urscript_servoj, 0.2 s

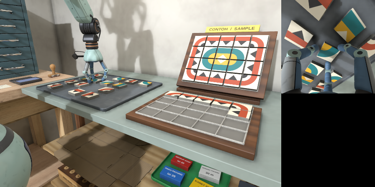R joints -21 41 86 -4 46 20, 522 206 22, 1 0 -100, 100 6 1, 60, tips 0 -38 146, 33 19 147, -33 19 147. Torso joints 288. Base. Camera -68 -480 229, 78 54 -31, 56 -83 -1
servoj([-0.3662, 0.7070, 1.4994, -0.0621, 0.8106, 0.3461])
rq_move(148)
set_thumb([0.000, -0.038, 0.146])
set_index([0.033, 0.019, 0.147])
set_middle([-0.033, 0.019, 0.147])
set_torso([0.288])
set_base([0.000, 0.000, 0.0000])

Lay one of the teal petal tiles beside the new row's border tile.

servoj([-0.3660, 0.7151, 1.4977, -0.0625, 0.8041, 0.3466])
rq_move(189)
set_thumb([0.000, -0.025, 0.146])
set_index([0.028, 0.016, 0.147])
set_middle([-0.028, 0.016, 0.147])
